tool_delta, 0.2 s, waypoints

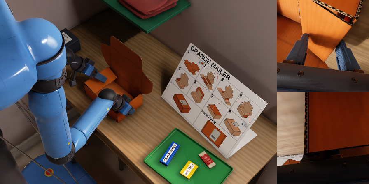R -39 1355 985, 38 85 35, -69 1 73, 13. L -183 1303 1135, 56 81 18, -66 30 69, 56. Base. Camera 1381, 0 78 63, 100 0 0

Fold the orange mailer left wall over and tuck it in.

R500501502500498500496 L500507501499500502494 B500500500
